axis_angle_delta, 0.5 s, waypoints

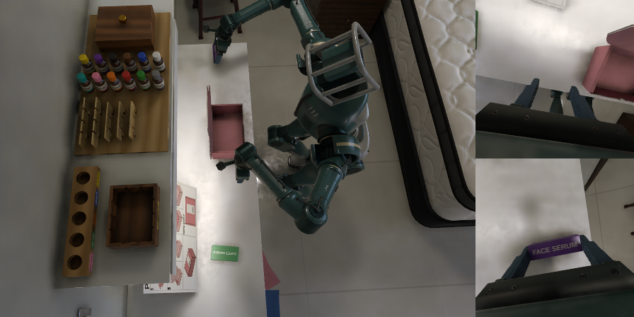R 478 -437 21, 30 1 -95, 2 -100 0, 91. L 409 237 161, 9 -1 -100, -2 -100 0, 60. Base. Camera 459 689 1514, -3 -35 -93, -100 6 1

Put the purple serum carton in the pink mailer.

right position: -1.9 2.1 5.0; rotation: 0.03 -0.23 0.97 0.3; gripper: 8.9
left position: 0.0 -0.1 0.0
base: 0.0 0.0 0.0
